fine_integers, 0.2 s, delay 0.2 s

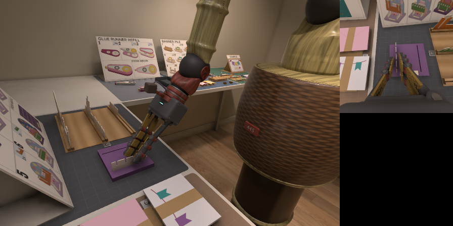R 577 -16 40, 59 14 -79, 23 -97 0, 16. Camera 669 390 356, -37 -83 -42, -93 37 8
57674,-1584,4024,-28893,-3306,-9808,1597

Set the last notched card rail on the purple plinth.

57729,-1622,7651,-28879,-3368,-9808,3000
